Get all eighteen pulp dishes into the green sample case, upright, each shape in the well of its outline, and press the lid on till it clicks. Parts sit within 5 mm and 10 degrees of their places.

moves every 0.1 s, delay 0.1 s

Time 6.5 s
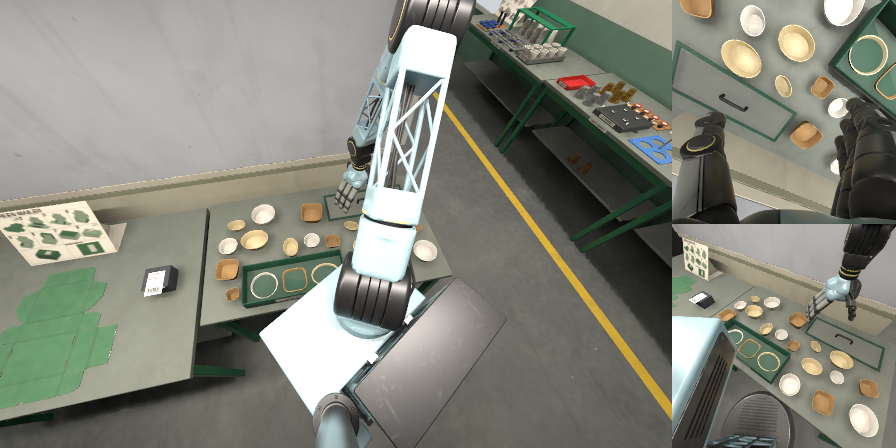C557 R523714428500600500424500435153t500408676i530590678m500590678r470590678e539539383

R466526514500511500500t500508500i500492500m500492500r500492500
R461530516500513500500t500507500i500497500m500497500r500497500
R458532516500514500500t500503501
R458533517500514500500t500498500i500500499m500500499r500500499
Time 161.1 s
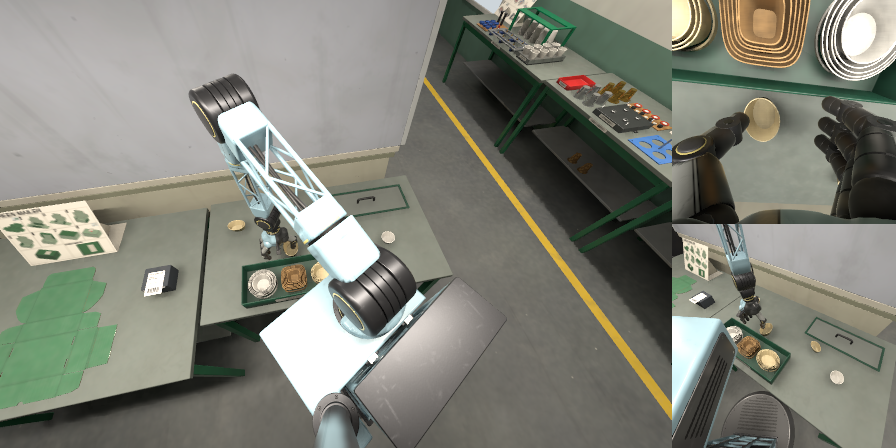C557 R435762386499600500403499475096t500440676i530558678m500559678r470558678e439577377

R517514529
R511516518
R504512507
R501505503
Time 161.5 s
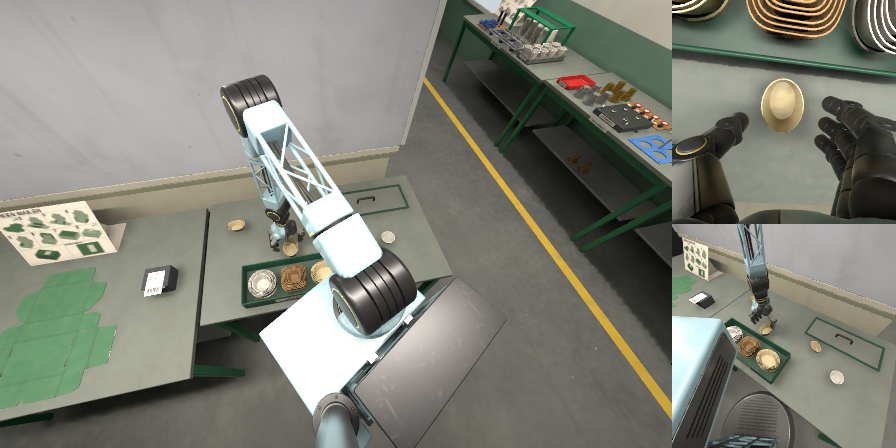C557 R441768397499600499403499475096t500440676i530558678m500559678r470558678e450582388

hold
hold
hold
R499511500500499501500t500503500i500496500m500497500r500496500
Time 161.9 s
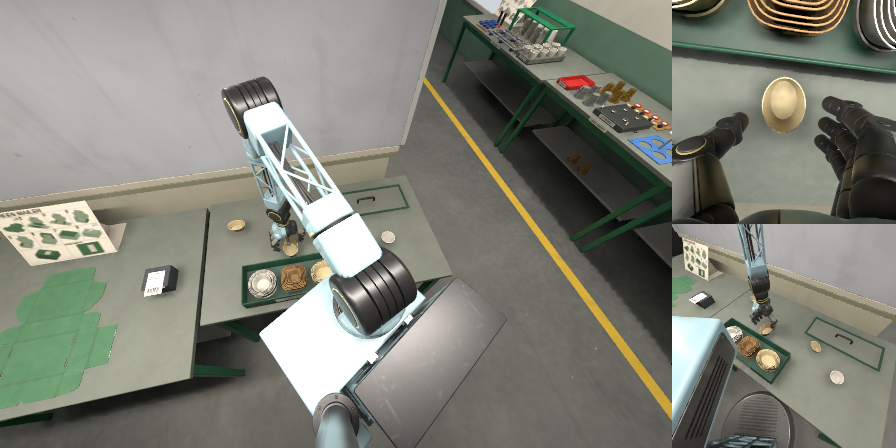C557 R441768398499600500403498475095t500440676i530558678m500559678r470558678e450584389

R499522500t500504500i500495500m500495500r500495500
R499527500i500495500r500495500
R499523500t500503500i500495500m500495500r500495500
R499518499t500503500i500495500m500495500r500495500
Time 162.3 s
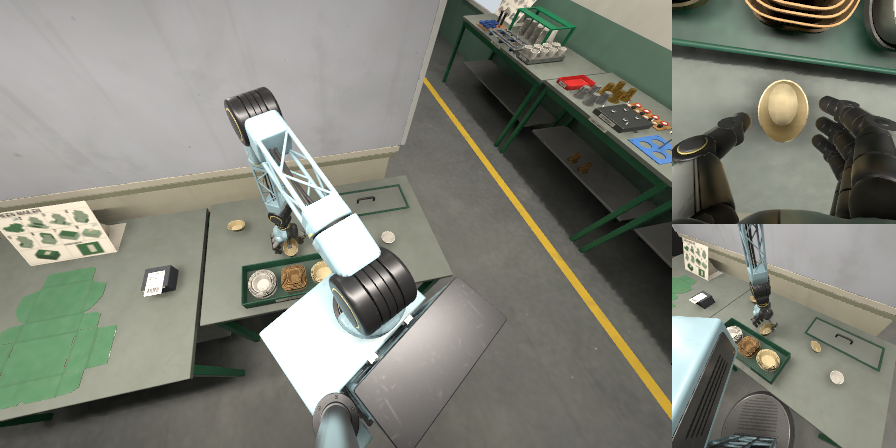C557 R441777398498600499403498474088t500443676i530553678m500554678r470554678e449590390

R500513499i500495500m500495500r500495500
R500507500t500505500i500495500m500495500r500495500
Rt500505500i500495500m500495500r500495500
Rt500505500i500495500m500495500r500495500
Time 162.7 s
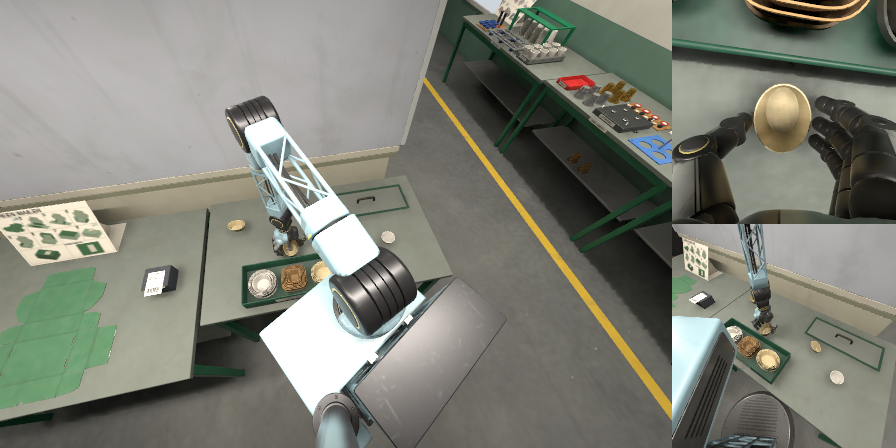C557 R441781397498600499403498474080t500446676i530548678m500549678r470548678e447596391

Rt500505500i500495500m500495500r500495500
Rt500501500i500495500m500499500r500495500
Ri500495500r500495500
Rt500499500i500495500r500495500
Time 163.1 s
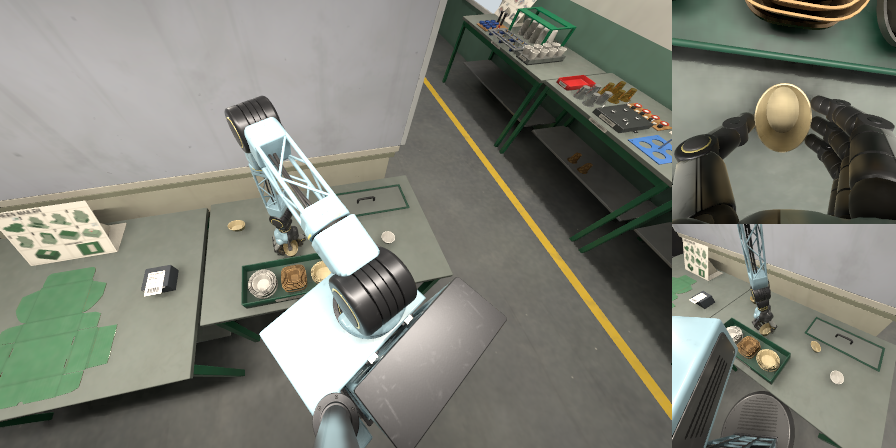C557 R441781398498600500403498474075t500449676i530542678m500547678r470543678e447596391

Ri500495500r500495500
Ri500499500r500495500
Ri500501500r500495500
Rt500502500i500499500r500501500
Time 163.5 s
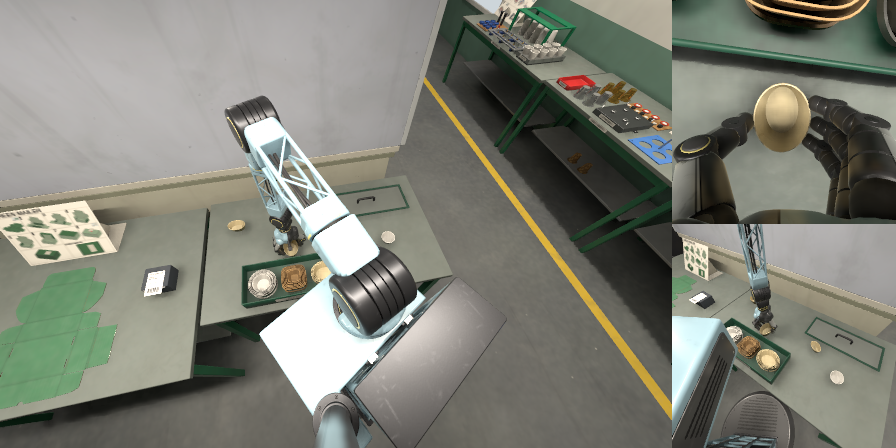C557 R441781398498600500403498474076t500447676i530539678m500547678r470538678e447596391

Rt500505500i500497500m500498500r500499500
Rt500507499i500496499m500497499
Rr500497499
Rt500506499i500496499m500497499r500496499
Rt500506500i500495500m500496500
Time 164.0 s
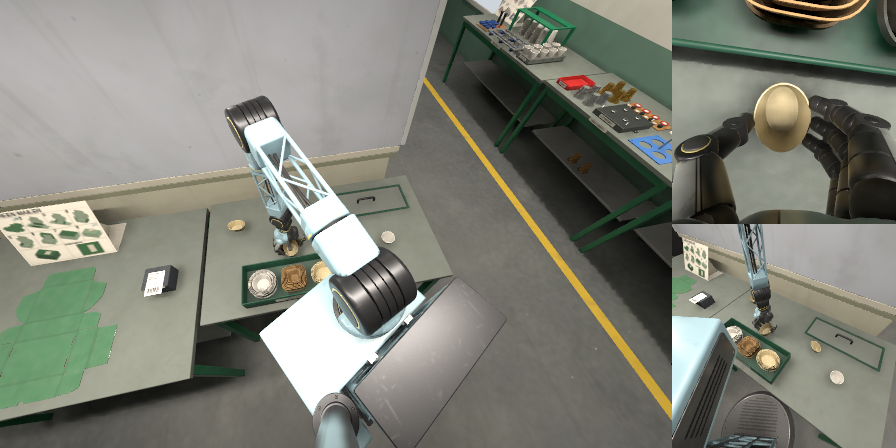C557 R441781398498600500403498474073t500450676i530539678m500545678r470538678e447596391

R500498500
R500489500m500497500
R501478500
R502465499
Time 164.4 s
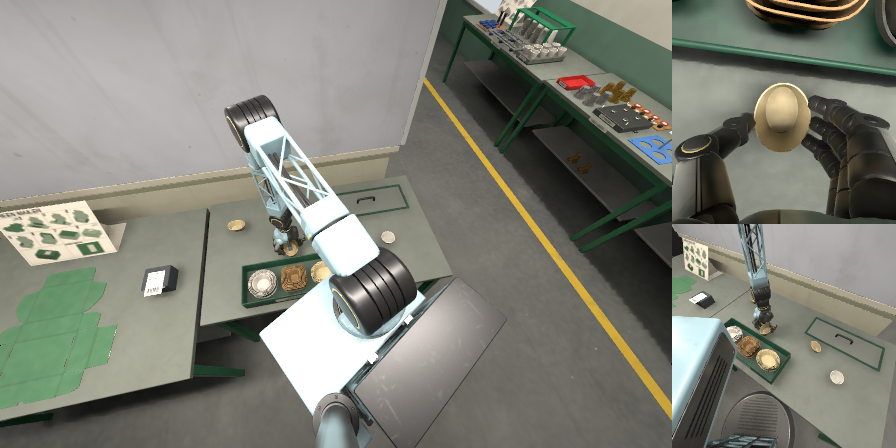C557 R441780397498600500403498474072t500450676i530538678m500544678r470537678e447595390

R504458496499501500500
R510459492499504500500
R516466489500507500500
R519478487500512499500
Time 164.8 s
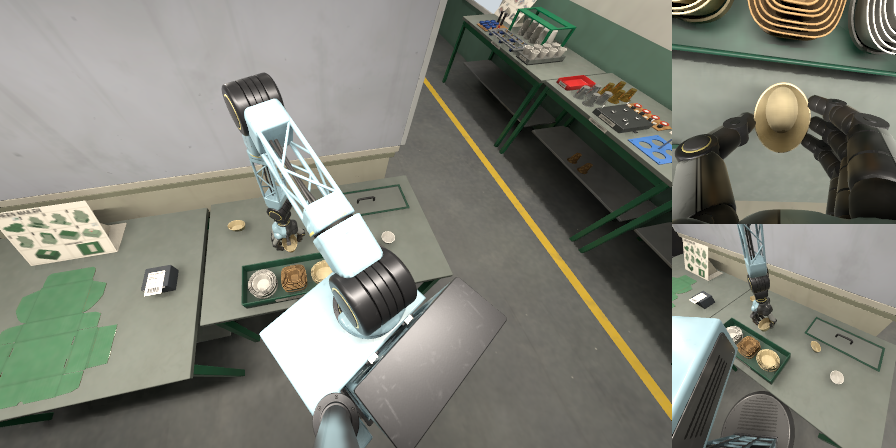C557 R442764396497600500403497476072t500450676i530538678m500544678r470537678e452580388

R517487486499517499500
R518494487499520500500
R519497488500520500500
R519499487500519500500
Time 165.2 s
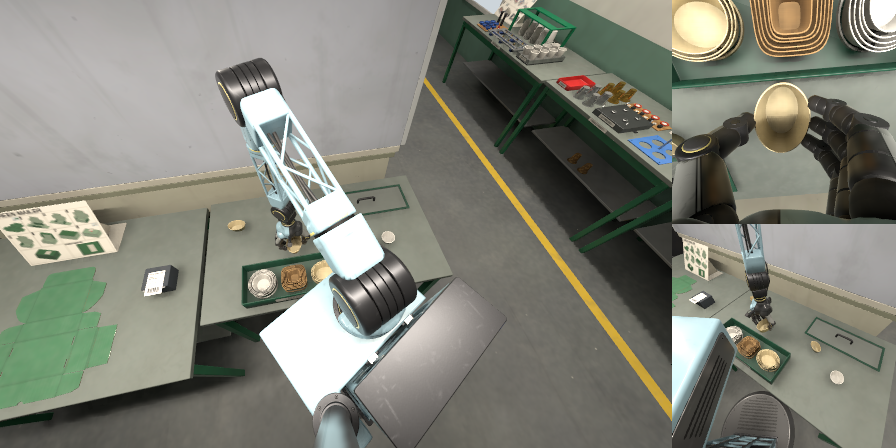C557 R450758391498600500400498498072t500450676i530538678m500544678r470537678e453572386

R518500486499519499500
R519500486499519499500
R520500487499519500500
R519500486500519500500
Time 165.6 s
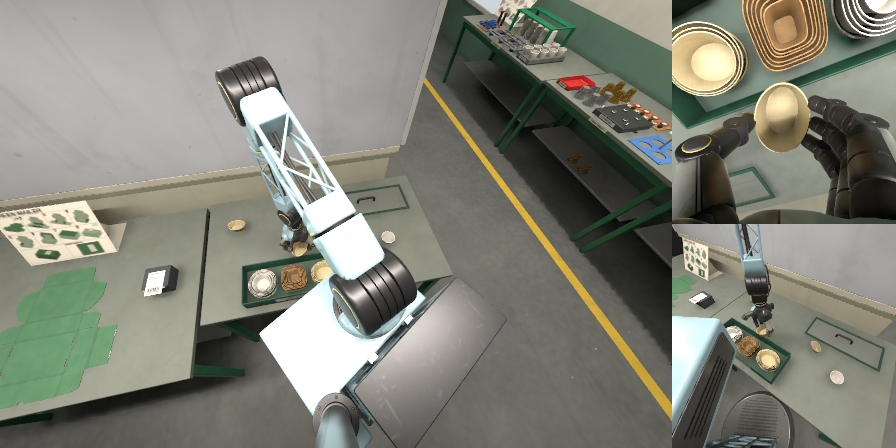C557 R457757386498600500403498525072t500450676i530538678m500544678r470537678e453572385

R518500486500519500500
R518500486500519500500
R518500487500519500500
R519500487500519500500
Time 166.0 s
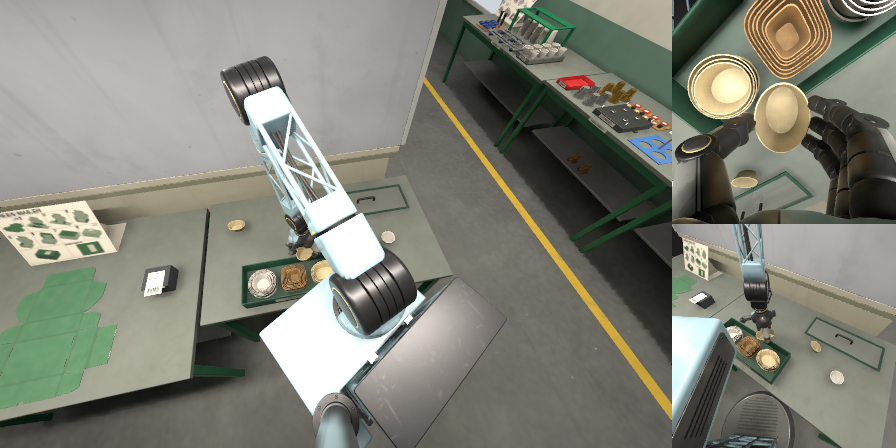C557 R465757380498600501414498551072t500450676i530538678m500544678r470537678e455573388

R518500486500519500500
R518500487500519500500
R519500487499519500500
R519500487499519500500
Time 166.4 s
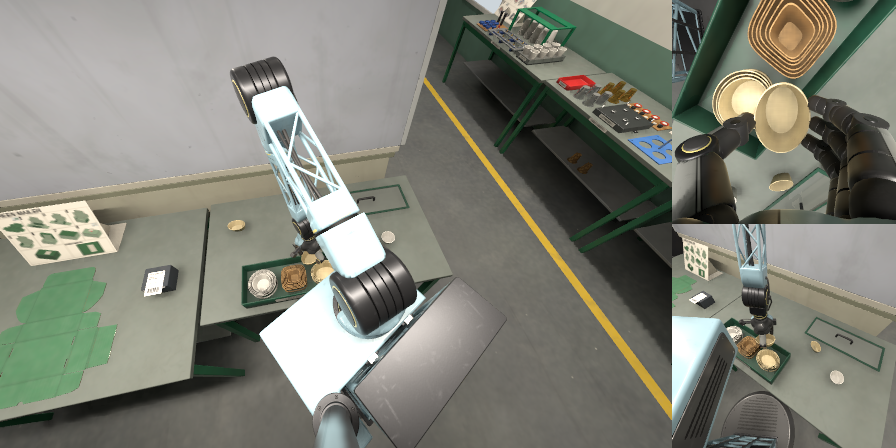C557 R472757374498600502431498572072t500450676i530538678m500544678r470537678e459574391

R519501486500519500500
R518502486500519500500
R518503486500519500500
R518505488500519500500
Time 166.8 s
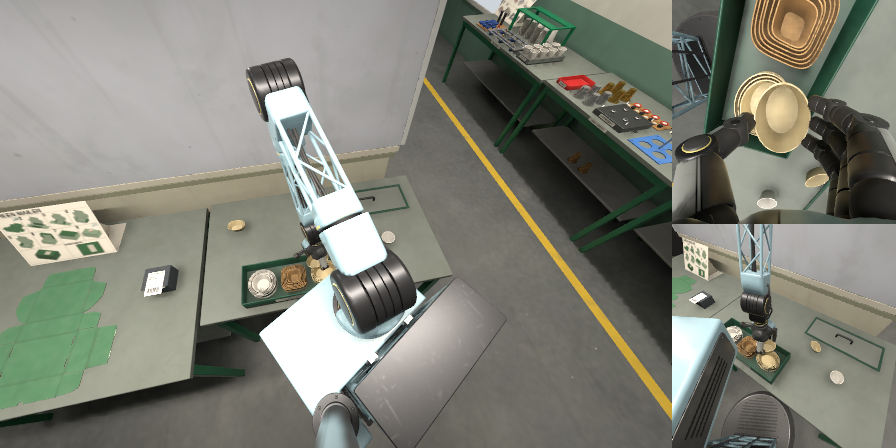C557 R480758369499600502453498588072t500450676i530538678m500544678r470537678e466577396

R517507488499518500500
R513513490499514500500
R509516493500508500500
R505512497
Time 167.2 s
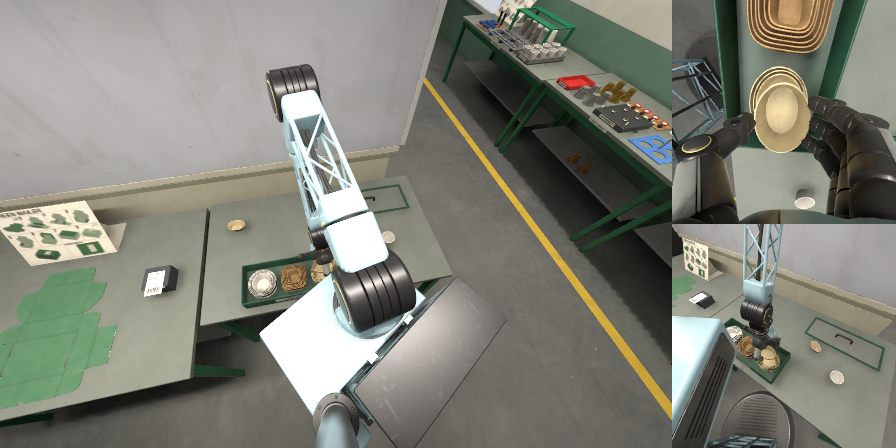C557 R486761364499600501476499597072t500450676i530538678m500544678r470537678e474583401

R502504499500501500500
hold
hold
hold
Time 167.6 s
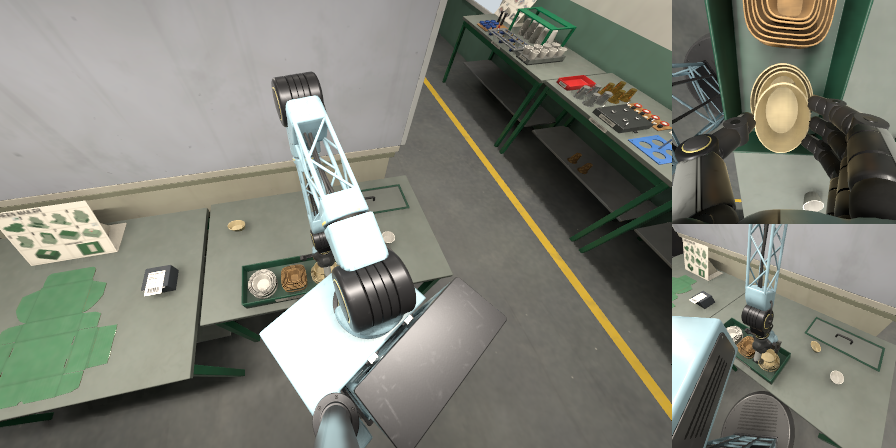C557 R488764363499600501479498598072t500450676i530538678m500544678r470537678e475587403

R499508500
R500516499501501500500
R500519498
R500517499
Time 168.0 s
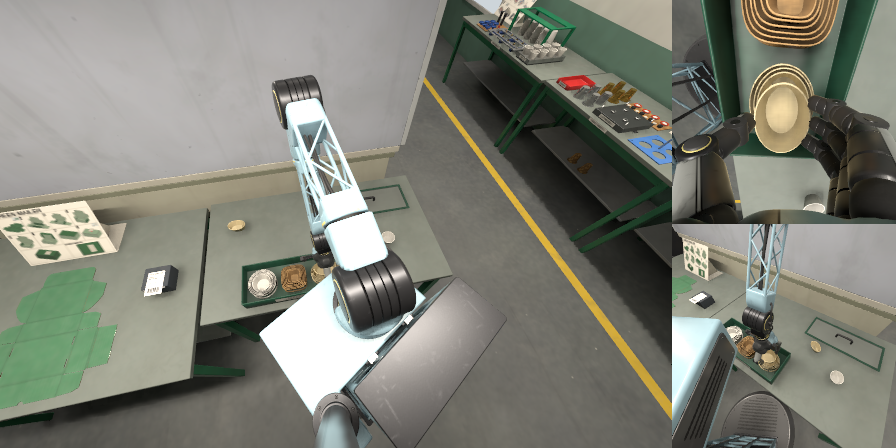C557 R488767363500600502479498598072t500450676i530538678m500544678r470537678e474590404

R499512500
R500508500
R500503500
hold
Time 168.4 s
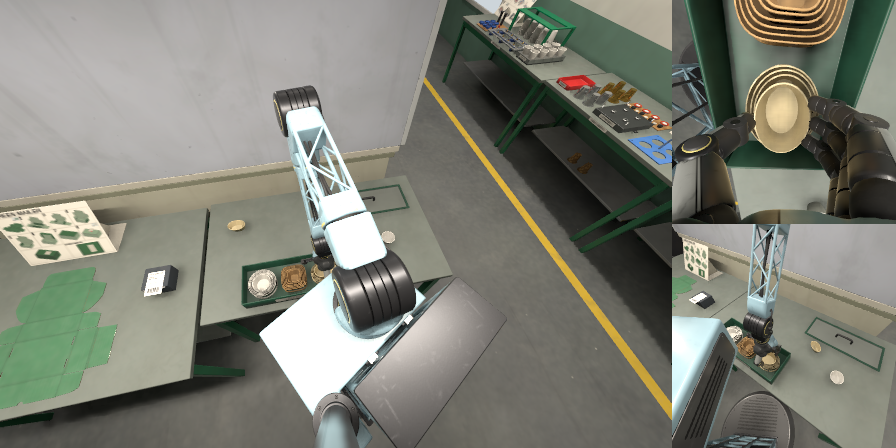C557 R488772363500600502480498598072t500450676i530538678m500544678r470537678e474597405

R500500500
hold
Rt500494500i500505501m500505501r500505501
hold
Rt500494500
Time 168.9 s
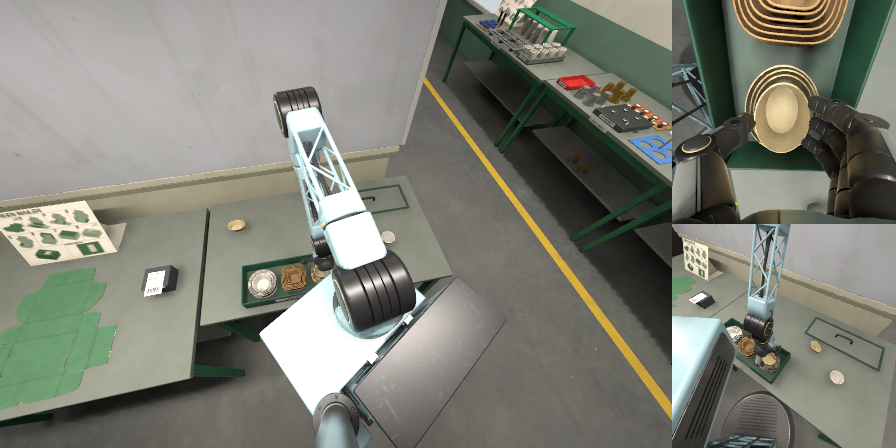C557 R488773363500600502480498598073t500449676i530539679m500545678r470537678e474597405

Rt500494499i500505500m500505500r500505500
Rt500494499i500505500m500505500r500505500
Rt500494499i500505500
Rt500496500i500505500m500504500r500505500
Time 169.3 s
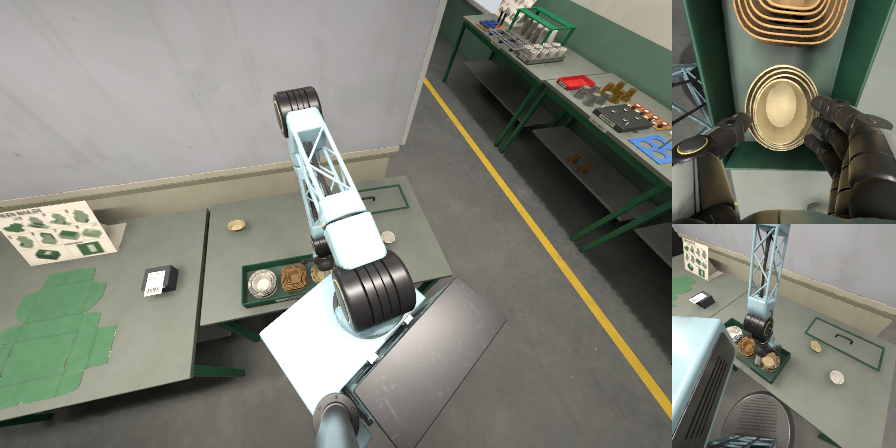C557 R488773363500600502480498598086t500442675i530545679m500551679r470544678e474597405

Ri500505500m500504499r500505500
Ri500504500r500505500
Rt500498500i500504500m500504499r500505500
Ri500504500m500503500r500505500
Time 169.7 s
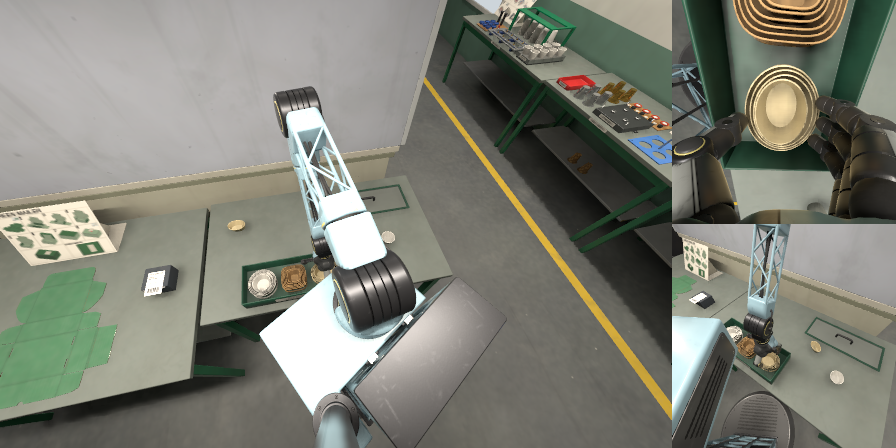C557 R488773363500600502480498598094t500438675i530550679m500555678r470549679e474597405

Rr500504500
Ri500503499r500504499
R501498500t500505501m500498500
R503487501i500500499m500499500r500500499
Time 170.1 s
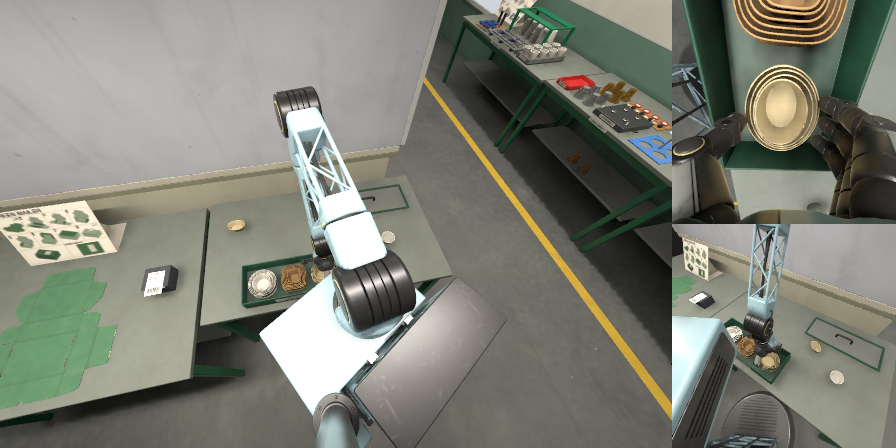C557 R488773363500600502480498598098t500437675i530554679m500558678r470554678e474597405

R507475504t500508500i500498499m500498500r500498500
R521472513500498500500t500503500i500501500m500498500r500500501
R536479522500495500500t500502500i500499500r500499501
R547489527499493500500t500499500i500502500r500501500
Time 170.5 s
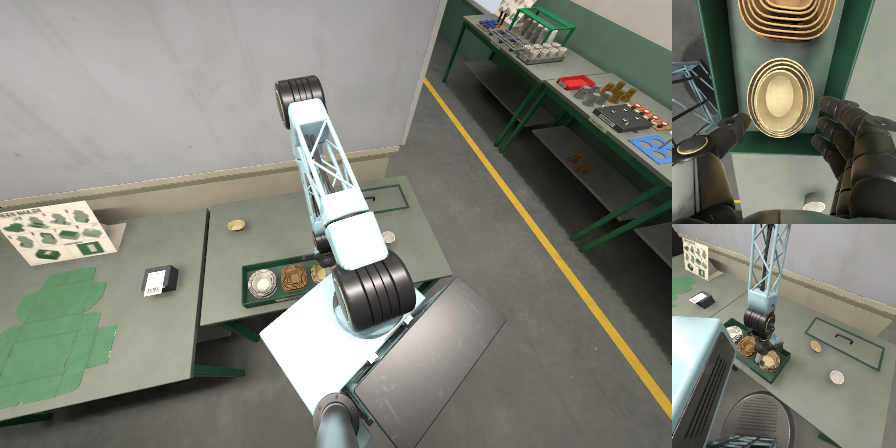C557 R491765365500600503479497598090t500443676i530553678m500557678r470554678e478588405

R550496530499493500500i500501500
R550500530500494500500
R550500530500494500500
R551500530500493500500
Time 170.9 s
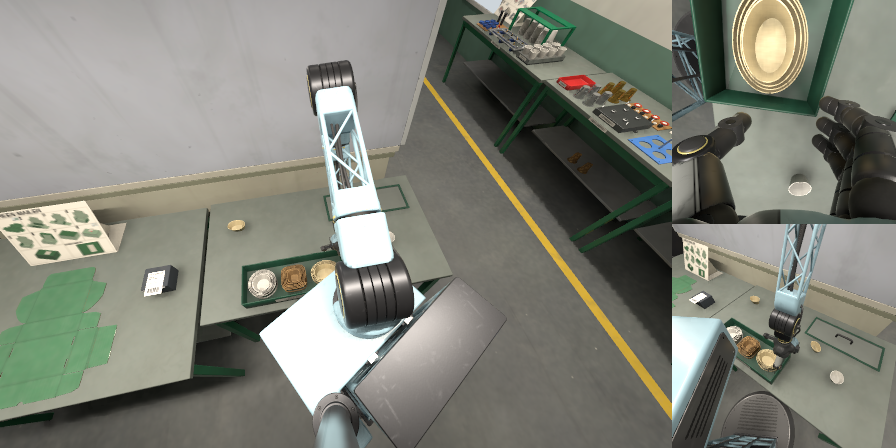C557 R511762377499600502470498595090t500443676i530555678m500556678r470555678e499582408

R551499531500493500500
R551500530500493499500
R551500530500493499500
R550500530501493500500
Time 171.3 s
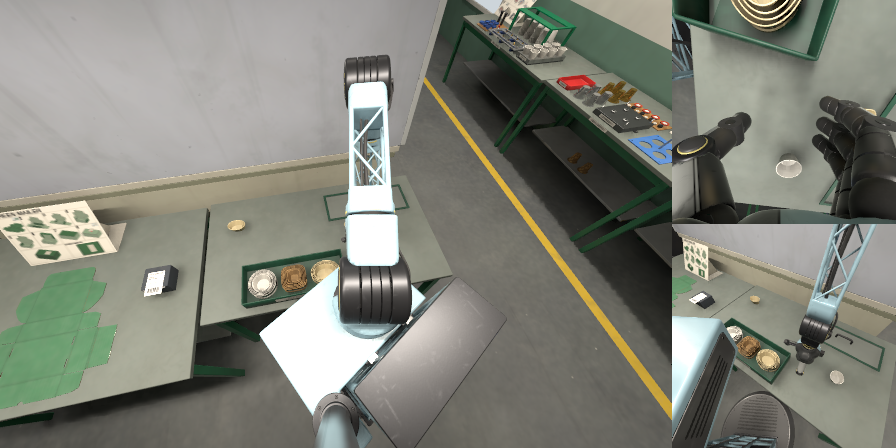C557 R531762389499600501460498592090t500443676i530555678m500556678r470555678e521579408

R551499530501494500500
R551499530500494500500
R550500530500494500500
R547504529500493500500
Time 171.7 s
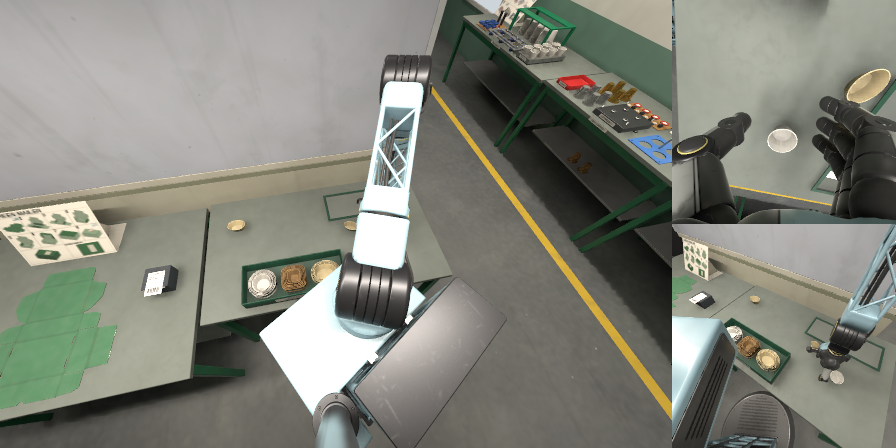C557 R552762401499600501452498587090t500443676i530555678m500556678r470555678e545577404

R543508526501494500500
R531514519501496500500
R519517511
R508513505
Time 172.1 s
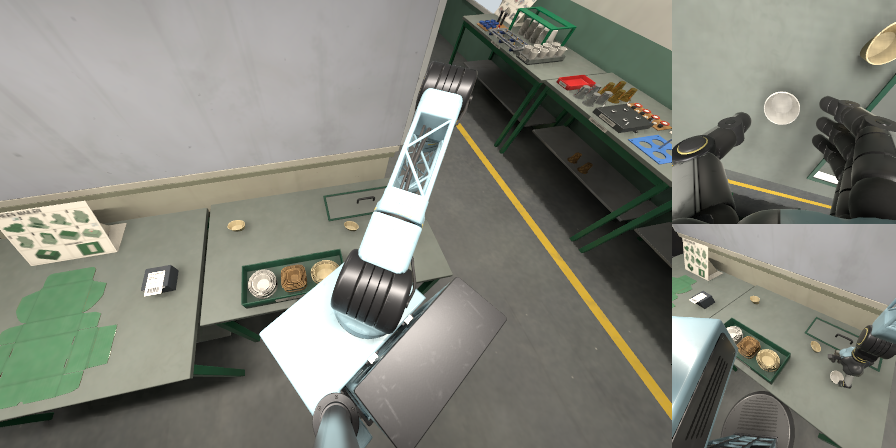C557 R569765411499600501444498583090t500443676i530555678m500556678r470555678e567581398

hold
hold
hold
hold
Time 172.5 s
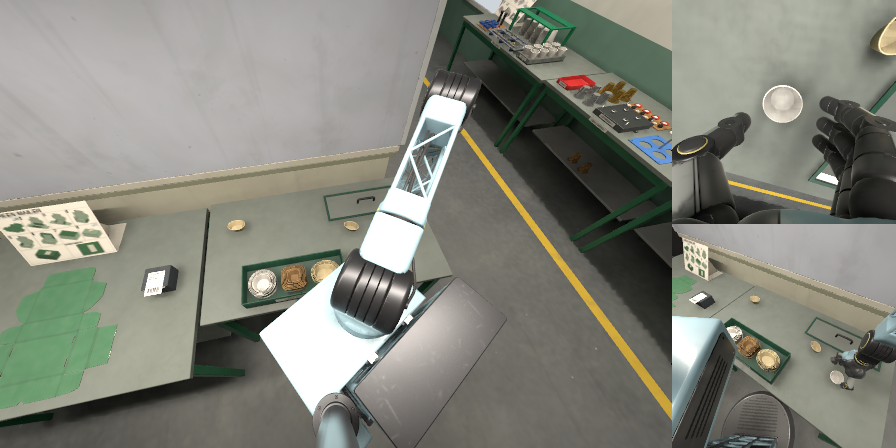C557 R571769412499600501444498583090t500443676i530555678m500556678r470555678e570584398

hold
R499511499t500504500i500497500m500497500r500496500
R497522499500499499500t500505500i500495500m500495500r500495500
R497528499t500505500r500495500
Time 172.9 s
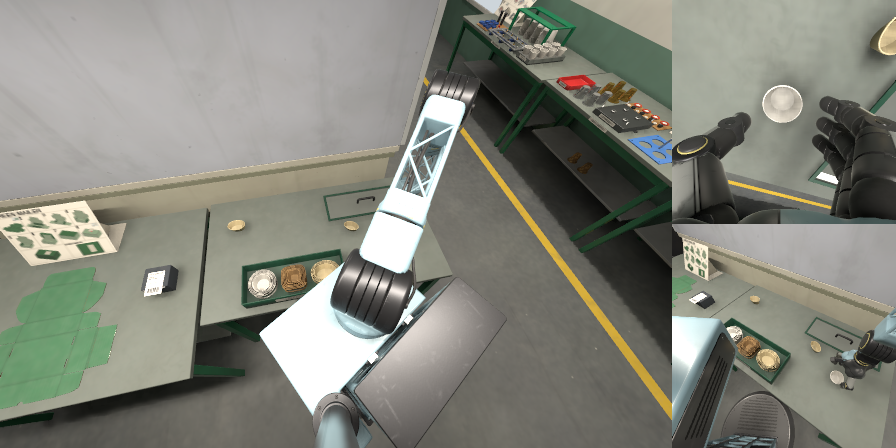C557 R571770413499600502444498583089t500443676i530555678m500555678r470554678e569585399

R498525499t500505500i500495500m500495500r500495500
R499519499t500505500i500495500m500495500r500495500
R500513499t500505500i500495500m500495500r500495500
R500507500t500505500i500495500m500495500r500495500
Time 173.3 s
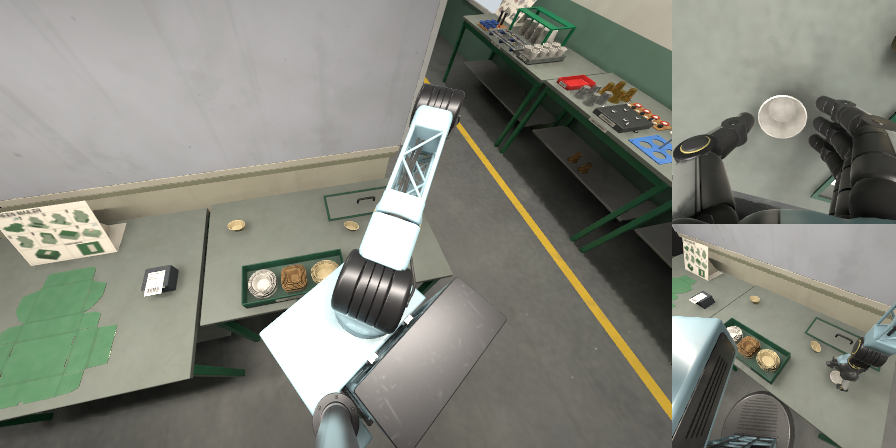C557 R570780412499600501444498583078t500449676i530549678m500549678r470548678e566595403

Rt500505500i500495500m500495500r500495500
Rt500505500i500495500m500495500r500495500
Rt500505500i500495500m500495500r500495500
Rt500499500i500495500m500500499r500495500
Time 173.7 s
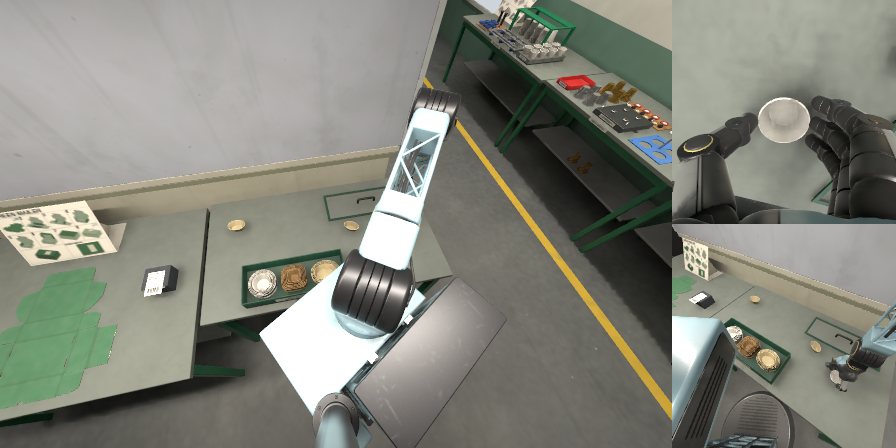C557 R570782412499600502444498583069t500453676i530543678m500545678r470543678e565597404

Rt500499500i500495500r500495500
Ri500495500r500495500
Ri500495500r500495500
Ri500495500m500500501r500495500
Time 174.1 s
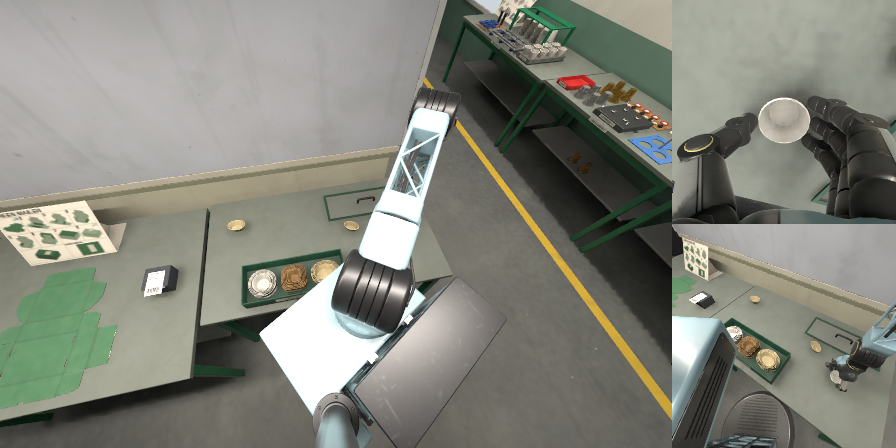C557 R570782412499600502444498583069t500453676i530538678m500545677r470537678e565597404

Ri500495500r500495500
Ri500494500r500495500
Ri500494500r500495500
Ri500500499r500499500
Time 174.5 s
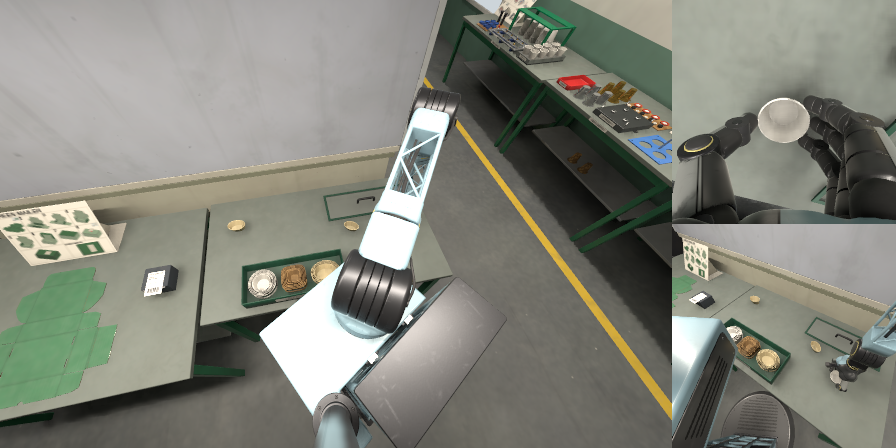C557 R570782412499600502444498583070t500452676i530533678m500545678r470532678e565597404

Rt500504500i500500499m500498500
Rt500508499i500499499m500497499r500499499
hold
Ri500496499m500497499r500496499
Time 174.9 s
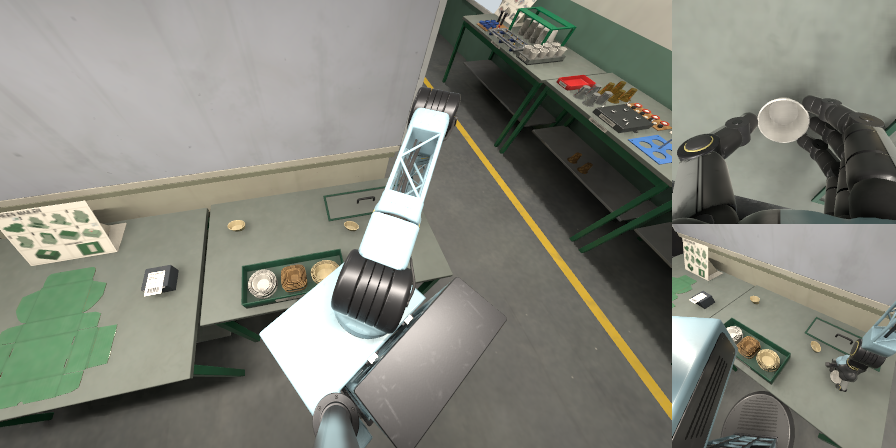C557 R570782412499600502444498583068t500453676i530532678m500544678r470531678e565597404

Rm500497500
R500498500
R500488500i500496500
R499476500
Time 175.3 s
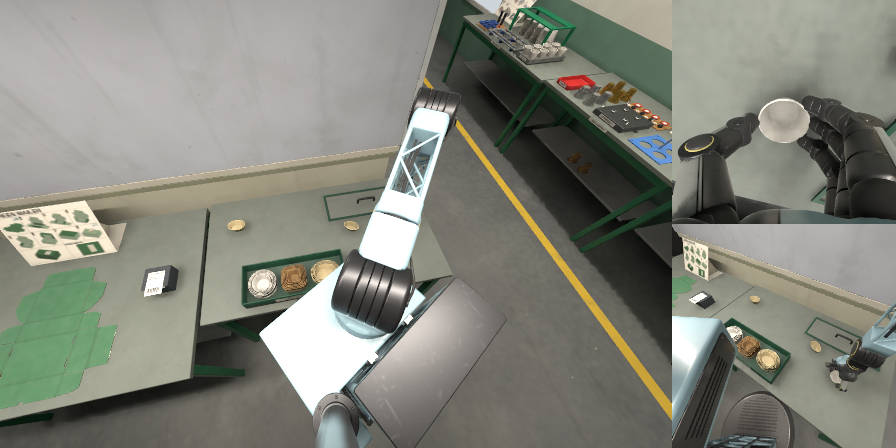C557 R570782412499600502444498583066t500454676i530531678m500543678r470531678e565597404

R497462499
R492455496
R479456491500496500500
R464465485499492501500
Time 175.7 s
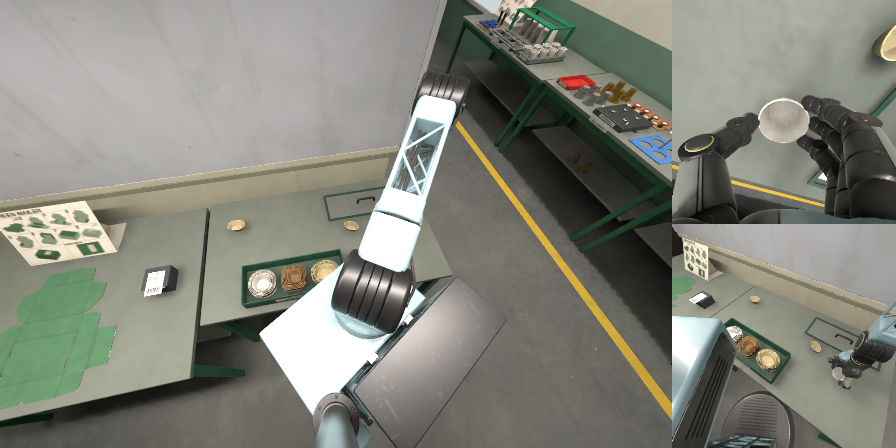C557 R569768411500600502444498583066t500454676i530531678m500543678r470531678e564583400

R452480481499488501500
R448492480499486500500e443491513
R445499478500485500500e437499515
R444500477500485500500e436501512
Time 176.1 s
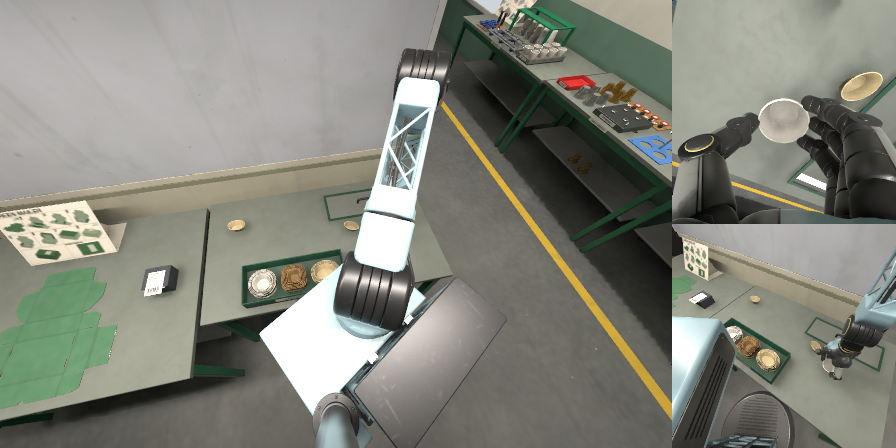C557 R552758405499600502432498573065t500454676i530531678m500543678r470531678e546573403

R445500476499484500500e431503510
R444500477499484500500e427504506
R444500478499484500500e426504501
R444501477500485500500e427505497
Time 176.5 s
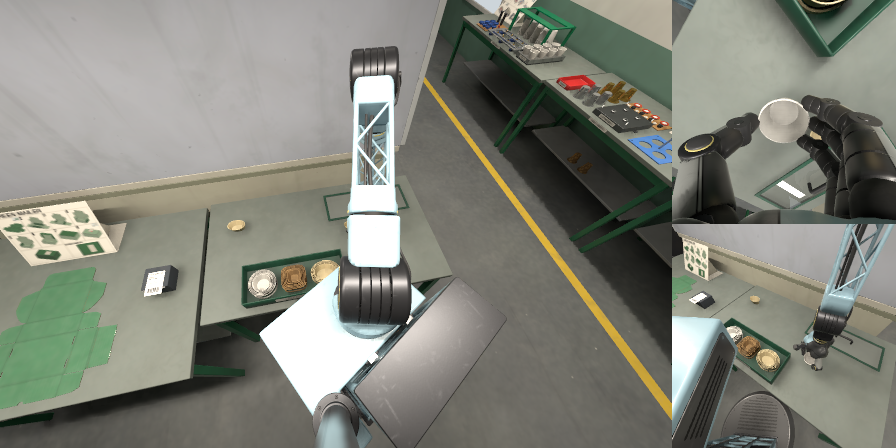C557 R530758396498600501418498557065t500454676i530531678m500543678r470531678e519574407

R445500476500485500500e428505492
R445500476500485500500e430503488
R444500477500484500500e431503483
R444500477500484500500
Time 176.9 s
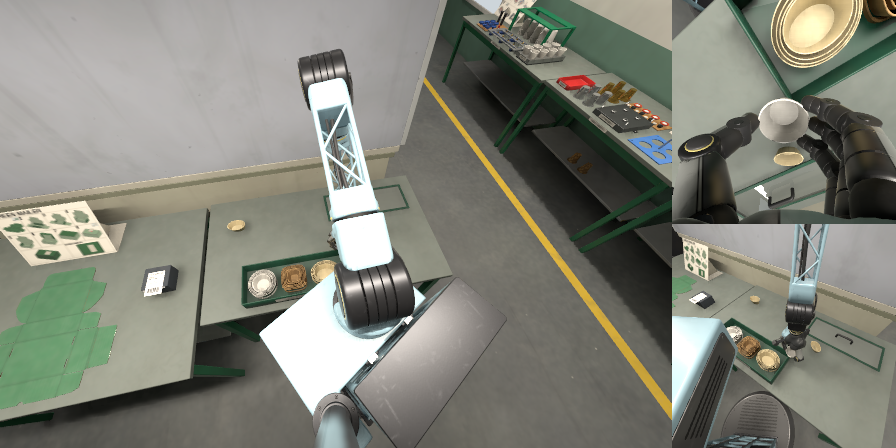C557 R507758387498600501407498537065t500454676i530531678m500543678r470531678e489576404

R444500478500484500500
R445500477500484500500
R445500477500485500500
R445500477500485500500
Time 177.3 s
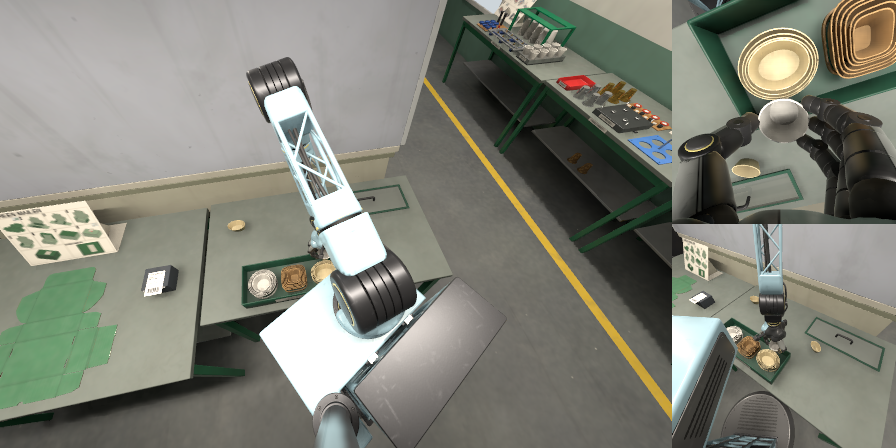C557 R485758377498600500401498516065t500454676i530531678m500543678r470531678e462577393

R445500478500485500500
R445500477500484501500
R444500477500484501500
R445499477500484500500
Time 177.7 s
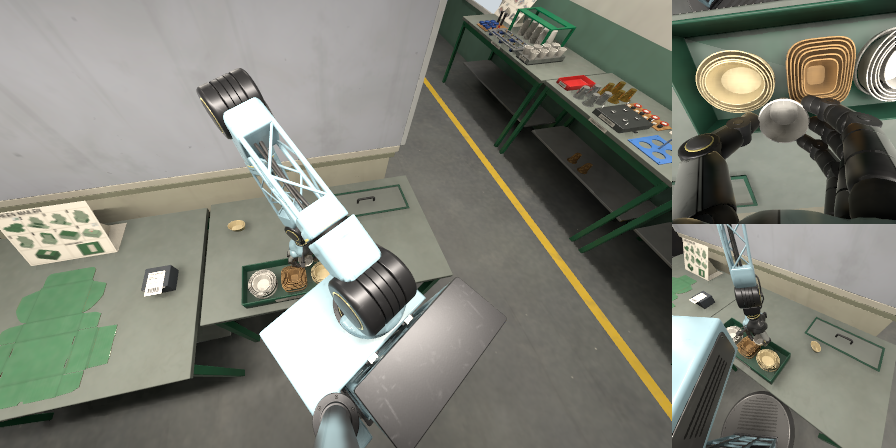C557 R462759368498600500400498494065t500455676i530530678m500543678r470531678e441576378

R445499477500485500500
R445500477500485500500
R445500478500485500500
R445500479500484500500
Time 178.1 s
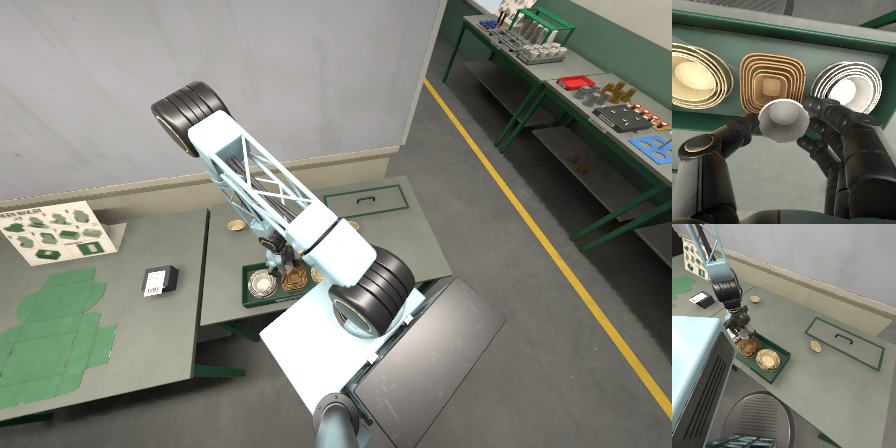C557 R440759359498600499404498472065t500454676i530530678m500543678r470531678e426574362

R447502479500485501500
R452507480500486501500
R465513485500490500500
R478518491500495500500
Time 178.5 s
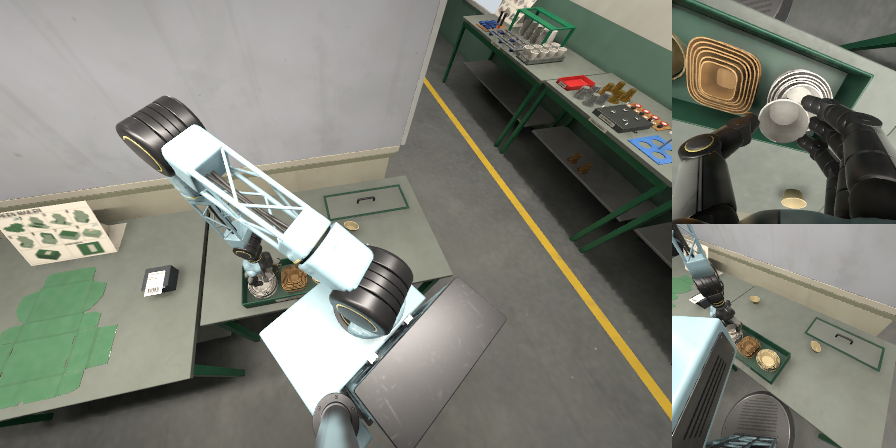C557 R418760351498600499412498453065t500455676i530530678m500543678r470531678e417574349

R490514496500498501500
R497506499
hold
hold
